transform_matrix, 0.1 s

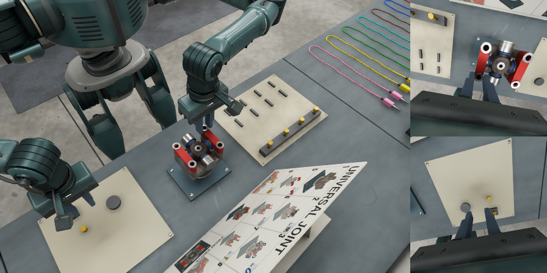R 429 -291 117, 1 0 -100, 0 -100 0, 27. L 444 46 151, 1 2 -100, -1 -100 -2, 20. Base. Camera 761 -211 716, -43 35 -83, 62 78 1
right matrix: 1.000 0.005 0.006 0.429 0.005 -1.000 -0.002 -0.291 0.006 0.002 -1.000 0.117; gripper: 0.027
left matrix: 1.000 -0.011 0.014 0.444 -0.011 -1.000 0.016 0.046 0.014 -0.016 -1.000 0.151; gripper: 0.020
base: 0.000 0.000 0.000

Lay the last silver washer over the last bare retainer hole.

left matrix: 1.000 -0.011 0.013 0.443 -0.012 -1.000 0.017 0.046 0.013 -0.017 -1.000 0.149; gripper: 0.015
